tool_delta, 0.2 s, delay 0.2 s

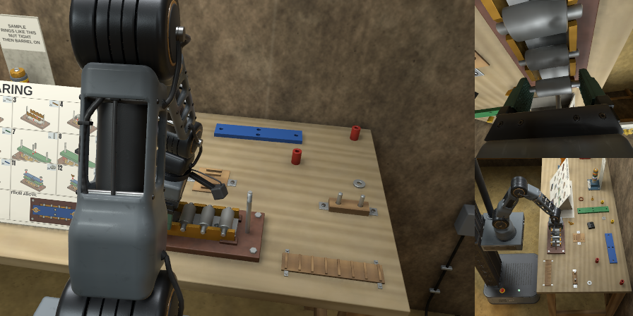R -125 611 636, -17 99 2, -13 0 -99, 80. Base. Camera 1522, 2 60 80, 100 -3 0

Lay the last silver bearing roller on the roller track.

R501500510500500500490 B500500500
